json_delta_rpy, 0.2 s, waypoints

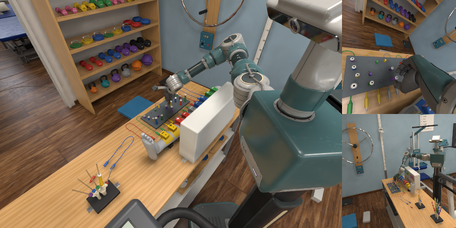R 308 -582 893, 1 0 -100, 16 -99 0, 22, tips 15 29 124, 21 65 125, 4 65 125, -12 65 122, -28 67 110. Base. Camera 340 265 1577, -4 -73 -68, -100 6 -1

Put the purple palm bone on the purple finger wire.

{"arm": {"position": {"x": -21.1, "y": -25.3, "z": -23.6}, "rotation": {"roll": -0.5, "pitch": 0.4, "yaw": -3.0}, "thumb": {"thumb_x": 0.2, "thumb_y": 0.6, "thumb_z": 0.0}, "index": {"index_x": -0.2, "index_y": -0.7, "index_z": 0.0}, "middle": {"middle_x": 0.0, "middle_y": 0.2, "middle_z": 0.1}, "ring": {"ring_x": 0.0, "ring_y": 0.1, "ring_z": 0.0}, "little": {"little_x": 0.1, "little_y": 0.1, "little_z": 0.0}}, "base": {"forward": -0.2, "left": -0.1, "turn_left": 0.0}}
